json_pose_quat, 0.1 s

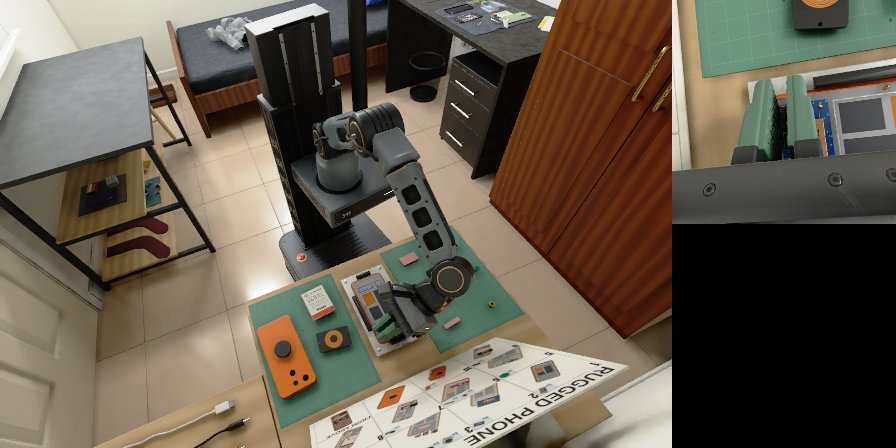R 601 -210 39, -11 -75 -65, -99 15 0, 9. Base. Camera 825 -391 749, -58 27 -77, 51 86 -8
{"arm": {"position": [0.601, -0.210, 0.039], "rotation": [0.316, 0.592, -0.690, 0.272], "gripper": 0.009}, "base": [0.000, 0.000, 0.000]}

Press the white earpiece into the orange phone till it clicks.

{"arm": {"position": [0.601, -0.210, 0.035], "gripper": 0.000}}
